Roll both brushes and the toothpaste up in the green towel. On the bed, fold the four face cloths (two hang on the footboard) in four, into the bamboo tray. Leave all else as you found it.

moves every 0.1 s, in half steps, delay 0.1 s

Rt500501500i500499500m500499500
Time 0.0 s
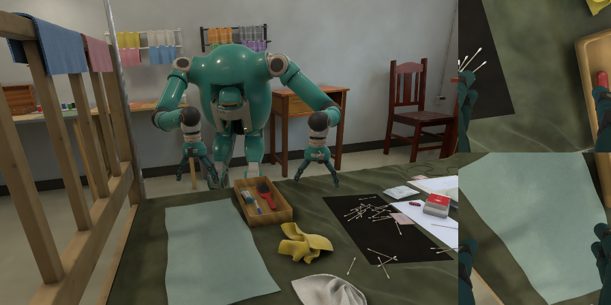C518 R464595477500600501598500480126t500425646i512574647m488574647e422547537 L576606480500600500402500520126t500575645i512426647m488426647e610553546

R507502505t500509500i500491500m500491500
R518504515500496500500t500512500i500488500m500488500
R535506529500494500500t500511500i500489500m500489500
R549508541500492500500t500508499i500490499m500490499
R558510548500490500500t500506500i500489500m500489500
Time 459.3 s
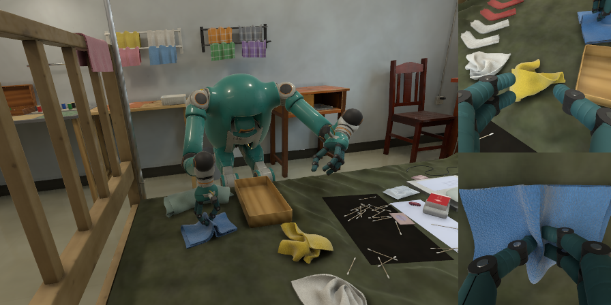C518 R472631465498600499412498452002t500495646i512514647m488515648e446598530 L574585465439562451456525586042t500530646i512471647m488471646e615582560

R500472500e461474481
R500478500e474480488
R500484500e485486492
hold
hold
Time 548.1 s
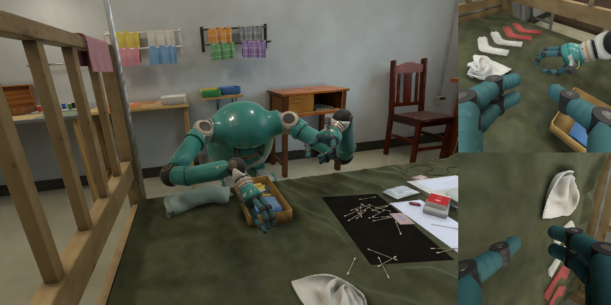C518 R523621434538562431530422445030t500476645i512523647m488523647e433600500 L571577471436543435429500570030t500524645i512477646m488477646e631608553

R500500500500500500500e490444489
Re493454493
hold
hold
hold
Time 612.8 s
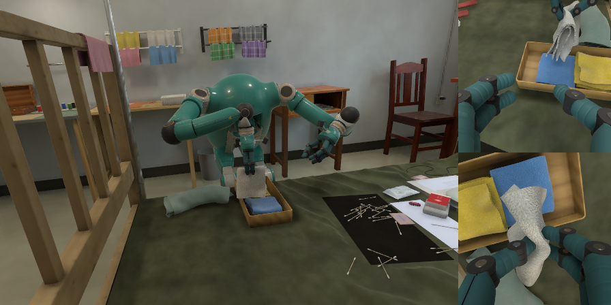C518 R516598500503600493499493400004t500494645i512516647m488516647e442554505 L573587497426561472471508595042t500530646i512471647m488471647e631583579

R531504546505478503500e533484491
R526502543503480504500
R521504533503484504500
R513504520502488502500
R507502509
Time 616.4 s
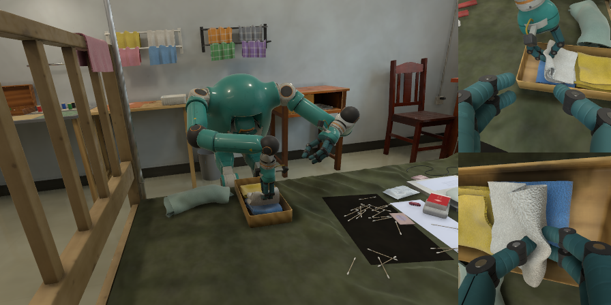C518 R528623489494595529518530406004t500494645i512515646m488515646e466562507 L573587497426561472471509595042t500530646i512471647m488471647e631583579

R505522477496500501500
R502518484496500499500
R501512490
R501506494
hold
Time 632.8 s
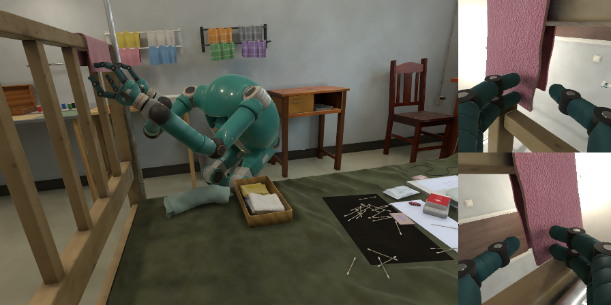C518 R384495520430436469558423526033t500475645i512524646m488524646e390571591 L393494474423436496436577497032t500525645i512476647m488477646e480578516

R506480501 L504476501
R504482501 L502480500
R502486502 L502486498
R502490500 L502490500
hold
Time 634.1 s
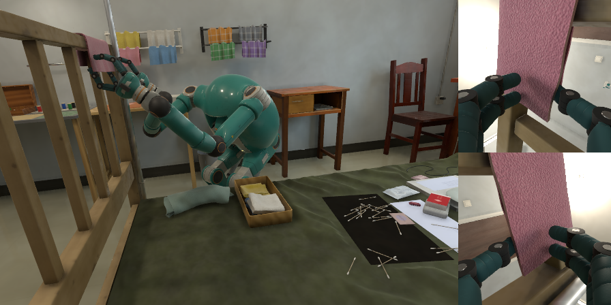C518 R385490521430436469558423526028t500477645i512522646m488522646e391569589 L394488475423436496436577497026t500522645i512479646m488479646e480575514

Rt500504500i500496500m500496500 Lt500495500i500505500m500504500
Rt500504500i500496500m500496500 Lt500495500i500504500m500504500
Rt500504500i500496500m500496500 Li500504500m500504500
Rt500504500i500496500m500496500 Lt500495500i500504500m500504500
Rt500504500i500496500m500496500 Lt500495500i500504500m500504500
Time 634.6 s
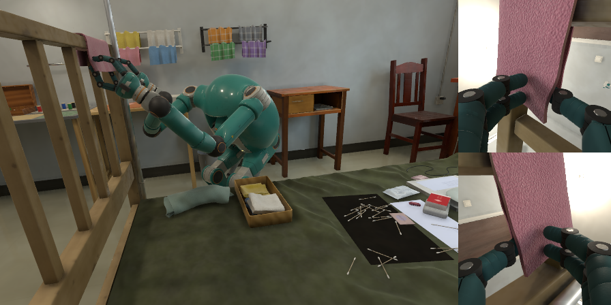C518 R385490521430436469558423526017t500483645i512517646m488516646e391569589 L394488475423436496436577497014t500516645i512485646m488484646e480575514

Rt500504500i500496500m500496500 Li500504500m500504500
Rt500504500i500496500m500496500 Lt500495500i500504500m500504500
Rt500504500i500496500m500496500 Lt500495500i500504500m500505500
Rt500504500i500496500m500496500 Li500504500m500505500
Rt500504500i500496500m500495500 Lt500495500i500505500m500505500
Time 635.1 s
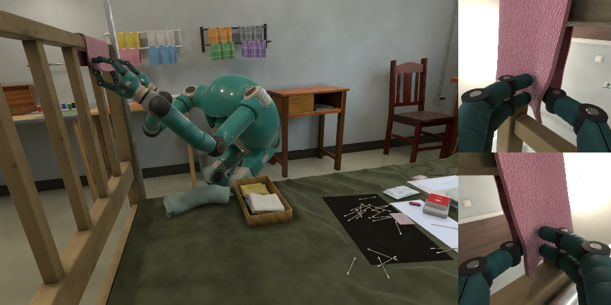C518 R385490521430436469558423526005t500489645i512511646m488511646e391569589 L394488475423436496436577497001t500509645i512490647m488490647e480575514

Rt500504500i500496500m500495500 Lt500495500i500505500m500505500
Rt500504500i500496500m500495500 Lt500495500i500506500m500506500
Rt500504500i500495500m500495500 Lt500498499i500507499m500507499
Rt500505500i500495500m500494499 Li500508499m500508499
Rt500504500i500494500m500493499 Lt500493497i500505497m500505497
Rt500501499i500493499m500492499 Lt500489496i500507497m500506497
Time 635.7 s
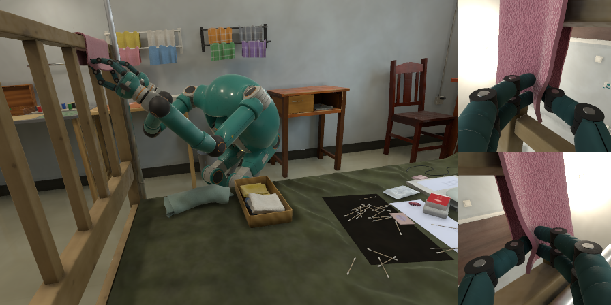C518 R385490521430436469558423526000t500491647i512507648m488507648e391569589 L394488475423436496436577497000t500510647i512494648m488494648e480575514

Rt500506498i500495498m500494498 Lt500485494i500509495m500508495
Rt500511495i500493496m500492496
Rt500515494i500491495m500490495
hold
hold
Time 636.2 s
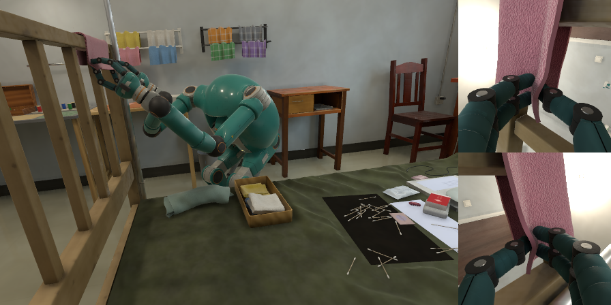C518 R385490521430436469558423526000t500491647i512506647m488506648e391569589 L394488475423436496436577497000t500507647i512492648m488493647e480575514

hold
B500500502
B500500508
B500500518
B500500528
R500500500 B500500538
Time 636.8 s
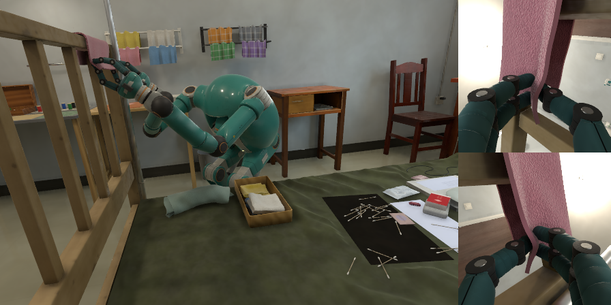C518 R389490516431436466557423528000t500492647i512506647m488506648e393569583 L399488471423436493436577494000t500507647i512492648m488493647e485575513

B500500547
B500500555
B500500561
B500500568
B500500573
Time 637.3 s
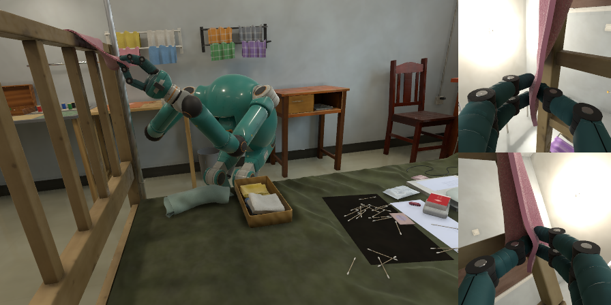C518 R410490498438436455552423537000t500492647i512506647m488506648e401569566 L428488454426436480438577483000t500507647i512493648m488493647e504575511

B500500576
B500500579
B500500581
B500500581
B500500579
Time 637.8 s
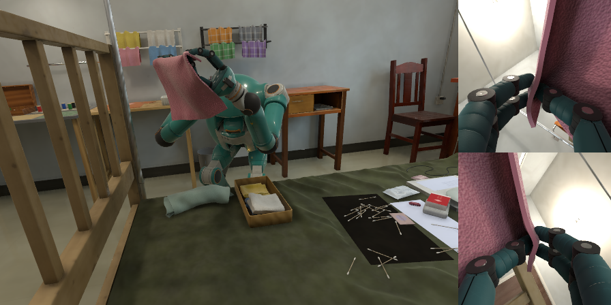C518 R457490474455436438537423552000t500492647i512506647m488506648e430569533 L487488438436436458447577465000t500507647i512493648m488493647e545575517

B500500577
B500500573
B500500568
B500500561
B500500554
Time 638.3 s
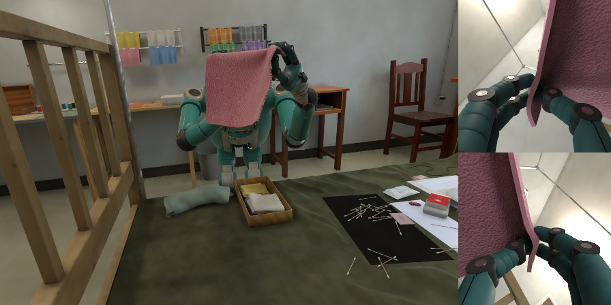C518 R501490466474436428522423560000t500492647i512506647m488506648e458569516 L540488440450436442459577452000t500507646i512493648m488493647e573575532

B500500546
B500500537
B500500528
B500500519
B500500509
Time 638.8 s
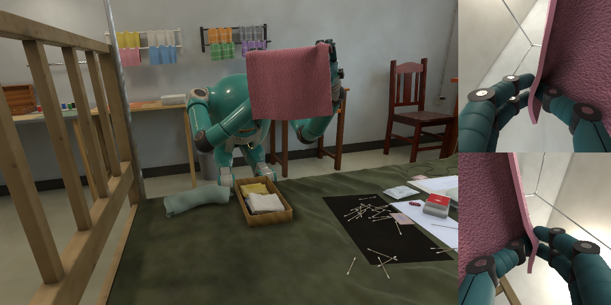C518 R525490467485436425513423563000t500492647i512506647m488506648e473569511 L567488447459436435466577446000t500507646i512493648m488493647e585575541

hold
hold
hold
hold
L500500500
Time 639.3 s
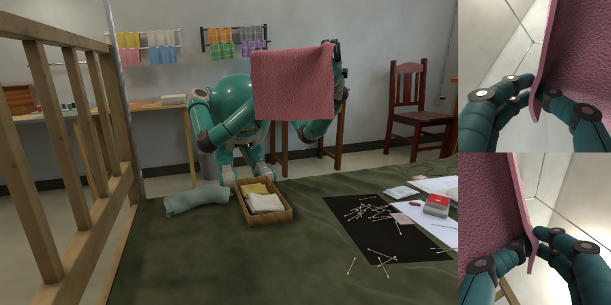C518 R526490467485436425512423563000t500492647i512506647m488506648e473569511 L569488448459436435466577446000t500507646i512493648m488493647e585575541

hold
hold
hold
hold
hold
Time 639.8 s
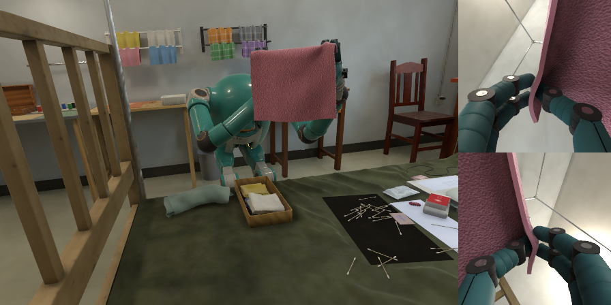C518 R526490467485436424512423563000t500492647i512506647m488506648e473569511 L569488448459436435466577446000t500507646i512493648m488493647e585575541

hold
hold
hold
hold
hold
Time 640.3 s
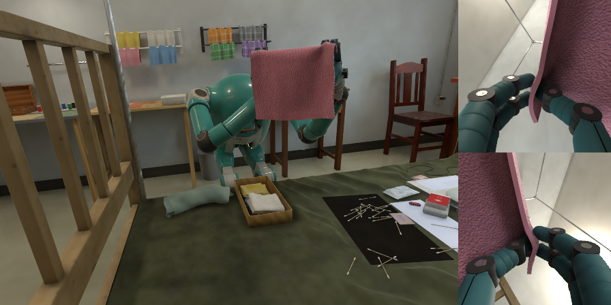C518 R526490467485436424512423563000t500492647i512506647m488506648e473569511 L569488448459436435466577446000t500507646i512493648m488493647e585575541

hold
hold
hold
hold
hold
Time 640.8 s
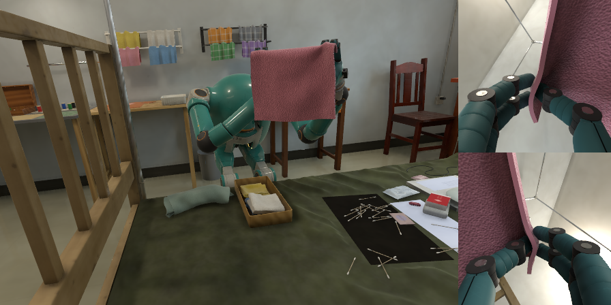C518 R526490467485436424512423563000t500492647i512506647m488506648e473569511 L569488448459436435466577446000t500507646i512493648m488493647e585575541

hold
hold
hold
hold
hold
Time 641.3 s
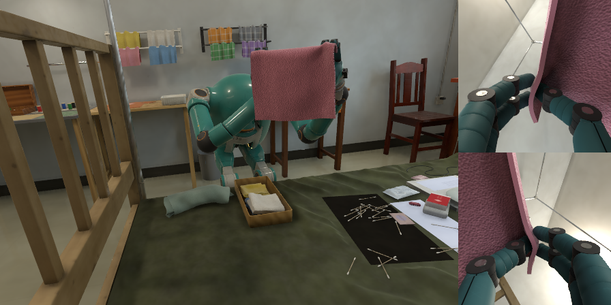C518 R526490467485436424512423563000t500492647i512506647m488506648e473569511 L569488448459436435466577446000t500507646i512493648m488493647e585575541

hold
hold
hold
hold
hold
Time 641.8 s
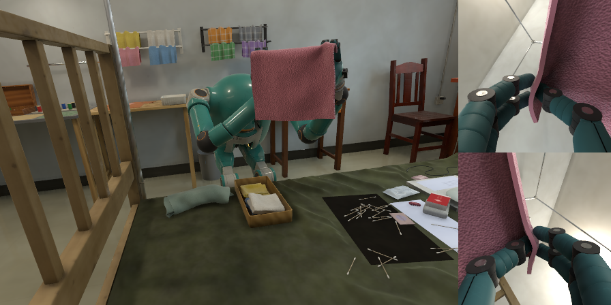C518 R526490467485436424512423563000t500492647i512506647m488506648e473569511 L569488448459436435466577446000t500507646i512493648m488493647e585575541

hold
hold
hold
hold
hold
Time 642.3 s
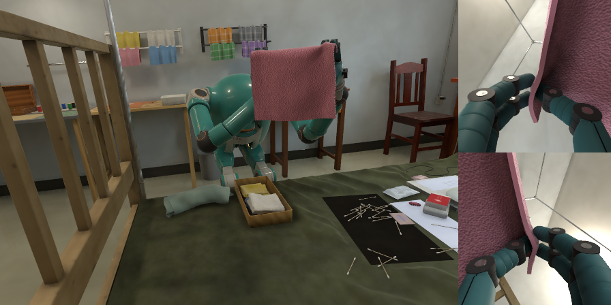C518 R526490467485436424512423563000t500492647i512506647m488506648e473569511 L569488448459436435466577446000t500507646i512493648m488493647e585575541

hold
hold
hold
hold
hold
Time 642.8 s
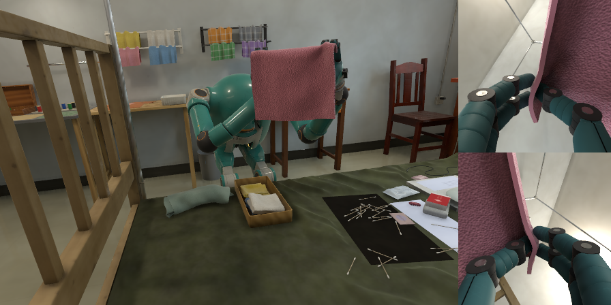C518 R526490467485436424512423563000t500492647i512506647m488506648e473569511 L569488448459436435466577446000t500507646i512493648m488493647e585575541

hold
hold
hold
hold
hold
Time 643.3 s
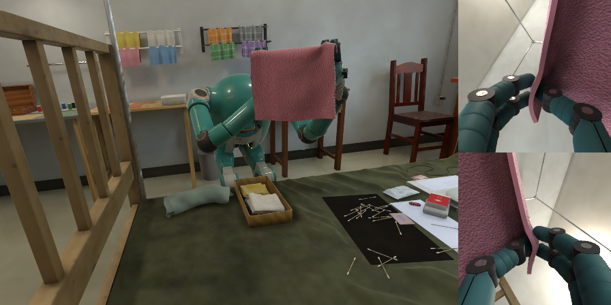C518 R526490467485436424512423563000t500492647i512506647m488506648e473569511 L569488448459436435466577446000t500507646i512493648m488493647e585575541

hold
hold
R499504494504502499500 L498504488506502499500
R498508484508504497500 L497508476512502500500
R496512474513506494500 L493514463522504499500
R493516469517508493500 L489518451528506498500
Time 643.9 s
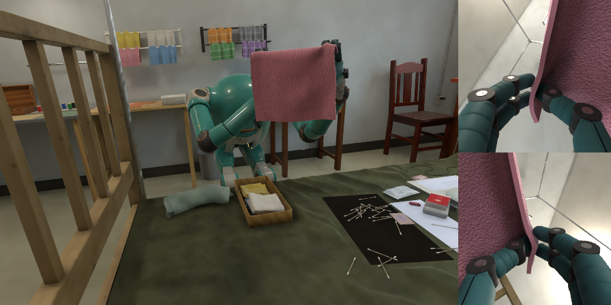C518 R526491465483439422512421559000t500492647i512506647m488506648e475569511 L568489444458440431466580451000t500507646i512493648m488493647e588573540

R493518467519508493500 L490520447530506498500
R491520465521510491500 L490522449532506499500
R491522467521510491500 L491524453532506499500
R491522469521510493500 L491524455532506497500
R491522469521510493500 L492524457532506497500
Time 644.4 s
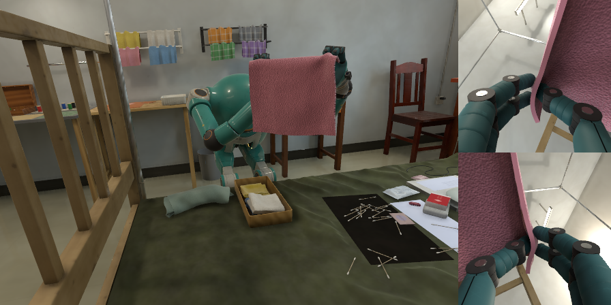C518 R524497455472456415511410543000t500492647i512506647m488506648e482568513 L565496431453463420465591478000t500507647i512493647m488493647e591562536

R492522471519510491500 L494524460532504497500
R492524471519510491500e518486501 L495526464534504497500
R490526471521508491500 L495526468534506499500
R490524473521510491500 L496526472532506499500
R492524475521510493500 L496528474532506497500
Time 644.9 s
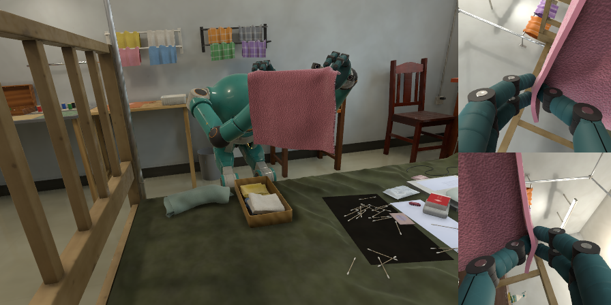C518 R522503448463473411507404526000t500492647i512506647m488506648e487565513 L562502422448486416466594505000t500507647i512493647m488493647e591551534

R492526475521510493500 L497528478532506497500
R491528477519510491500 L496528484532506497500
R491528479519510491500 L496528488532506497500
R491528479521508493500 L497528492532504497500
R487528482519498495500 L494530499528498496500
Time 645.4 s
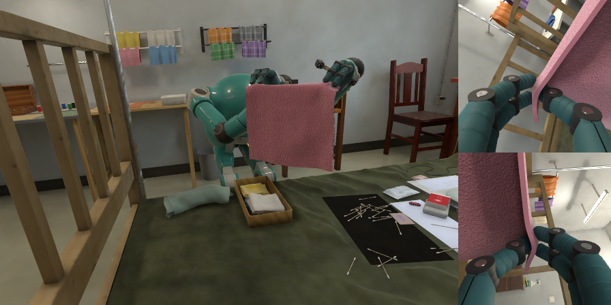C518 R520511441454492412502400508000t500492647i512506647m488506648e493561514 L561511416443511418468588534000t500507647i512494647m488493647e589536531

R484530484518488495500 L489530506521492493500
R475532483518482497500 L481532511519488489500
R468530487518478497500 L474532516517484489500
R458530488518478497500 L465532521515484490500
R450532489518478497500e449534495 L458534528517484491500
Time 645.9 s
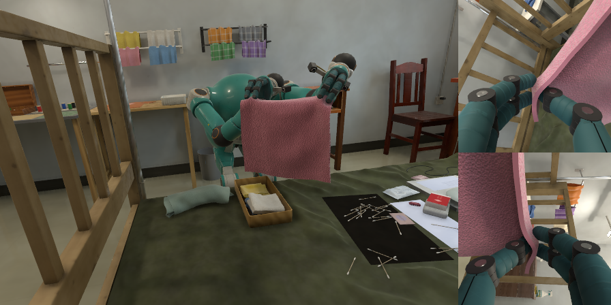C518 R514520436465511407499401489000t500492647i512505647m488506648e486568514 L556520419453533418470581550000t500507647i512494647m488493647e589539531

R444534492518478497500e443534496 L452532533517484491500
R440536493518476497500 L446532534515486490500
R436536493518476497500 L443534537517486489500
R433536496518478497500 L441536541517484489500
R433536498518478497500 L440538543517484489500
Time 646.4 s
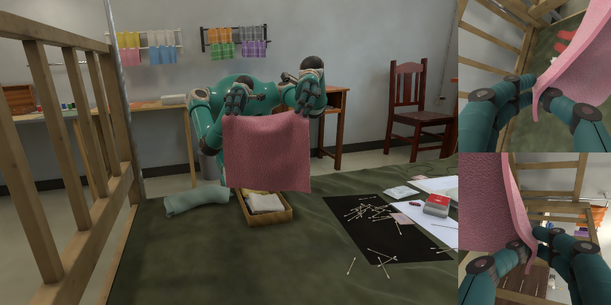C518 R500529434485526405501403474000t500492647i512505647m488505648e474575514 L544529427467547418470577556000t500507647i512494647m488493647e586545531

R433540498518478497500 L440540543517484491500
R433540498516478498500 L439538541517484491500
R433540500518478497500 L440540543517484489500
R436542501518478497500 L439540541515484490500
R442542502518478497500 L443542541517484489500
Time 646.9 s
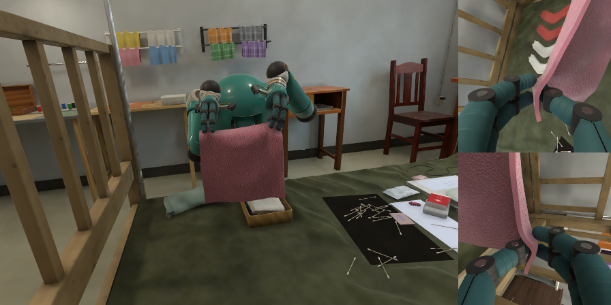C518 R481541434507543410506410458000t500492647i512505647m488505648e457583516 L527541440487562423467570563000t500507647i512494647m488493647e574548530

R448544502516478498500 L449544538517484489500
R452544503518478497500 L454544533515486492500
R458546502520478499500 L458546530514488498500
R464548503522480499500 L466548527513488506500
R468552503524484499500 L471554524509490517500
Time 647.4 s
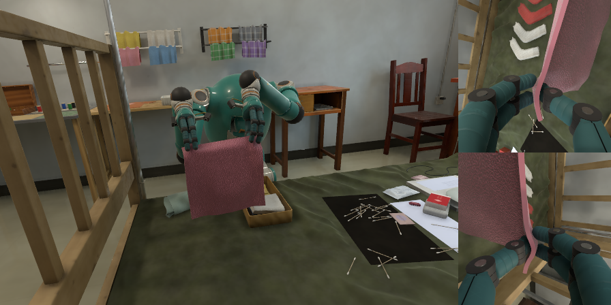C518 R468553435526557422515418445000t500492647i512505647m488505648e447584519 L514553449499573431462563567000t500507647i512494647m488493647e562550531

R474554502524488500500 L475556524504492526500
R478552501525490502500 L479556521502494528500e514560514
R482548503522490501500 L485550518502496526500e514554516
R486538502516494502500 L490538514503498520500
R490526501512496502500 L491524509502498514500
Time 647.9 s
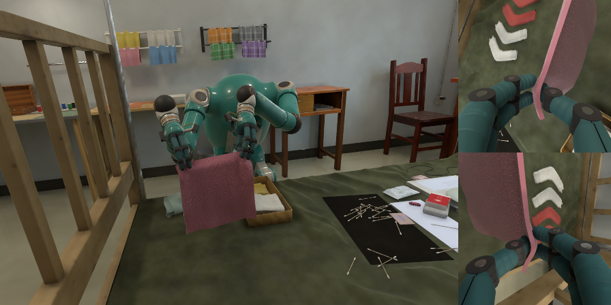C518 R463567436534571439522430432000t500491647i512505647m488505648e442584519 L507568455488574434445551566000t500507647i512494647m488493647e563564535

R494514499 L497514505
L500504500499500504500
hold
L504498499500500500500
hold
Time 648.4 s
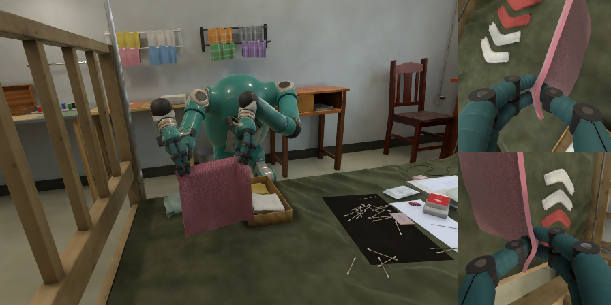C518 R462570436534574442524433429000t500491647i512505647m488505648e442583519 L506570456485573434442548566000t500507647i512494647m488493647e564566536

hold
hold
hold
hold
hold
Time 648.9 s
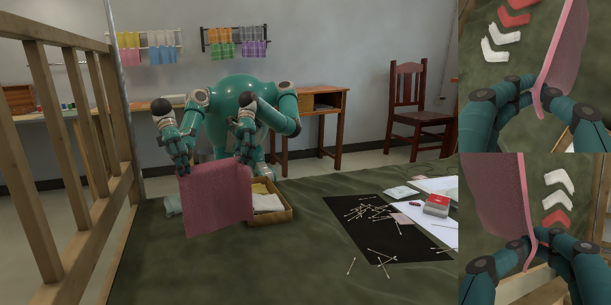C518 R462570436534574442524433429000t500491647i512505647m488505648e442583519 L506570456485574434442548566000t500507647i512494647m488493647e563566536

R492506499 L494504501
R484514498500500498500 L486512502
R473524498502498498500 L474524504502500500500
R467532497502498498500 L468530505502498500500
R465534499502498498500 L467532507
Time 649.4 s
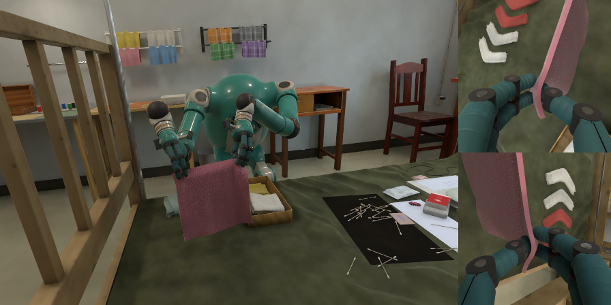C518 R458573436536574443524434429000t500491647i512505647m488505648e439585521 L502574457485574435442547566000t500507647i512494647m488493647e560567537

R466536503 L471534506502498498500
R471534506500500500500 L473534508
R473536510500500500500 L477534511502500500500
R479536519498500502500 L483534519502500502500
R484536527 L486534528502500502500
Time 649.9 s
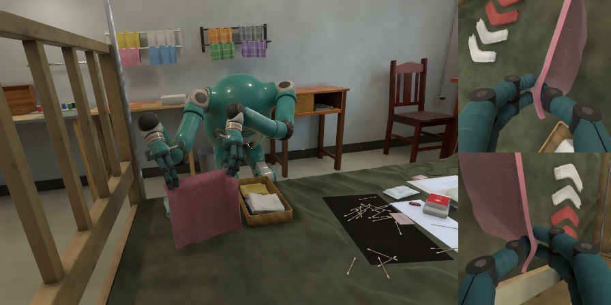C518 R451582438538574444524434429000t500491647i512505647m488505648e436589525 L495582459487575435441547566000t500507647i512494647m488493647e555569539

R487534532499500504500 L489534534502502502500
R487536536 L489536538e510532515
R485536535501502504500 L489536536502502502500
R485536533 L489534532502502500500
R484536531501500504500 L489534532
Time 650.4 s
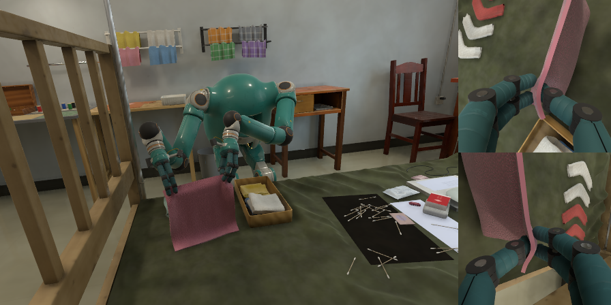C518 R447591447536574443526434430000t500491647i512505647m488505648e433598535 L491591468485576437441545568000t500507647i512494647m488493647e556577543

R484536531 L489534532
R484536531503502504500 L487536532
R484536531503502504500 L486536530502500498500
R484536529e499522535 L488534530
R484536529501500504500e501520534 L489536532
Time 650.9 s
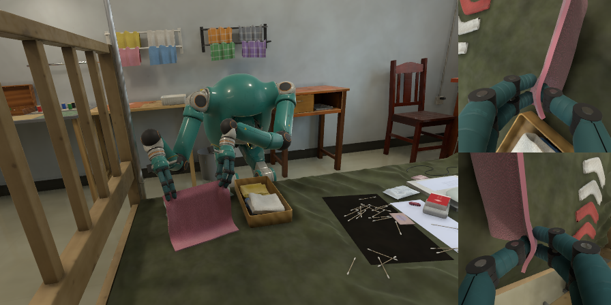C518 R443602456534576444528435429000t500491647i512505647m488505648e430605547 L486602477486577438442545568000t500507647i512494647m488493647e554585549

R484536531 L489536532
R484534531503502504500 L486534530
R484536529 L486534530500500498500
R484536529503500504500 L489536532
R484536531 L488536530e500516516
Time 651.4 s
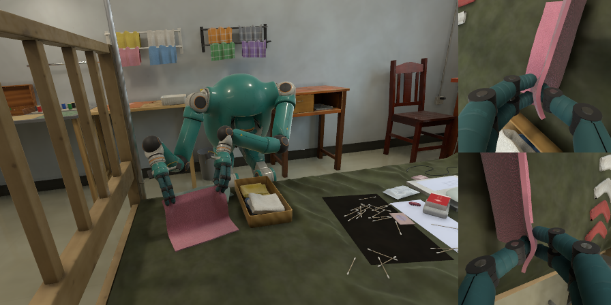C518 R439611464533577445529437428000t500491647i512505647m488505647e429610557 L482611485487577438442545568000t500507647i512494647m488493647e553591554

R484536531501500504500 L488536530502500500500e500514514
R486534526 L490534528
R487530522503502504500 L492530525502502498500
R488524518 L493524519
R492516513 L496518513
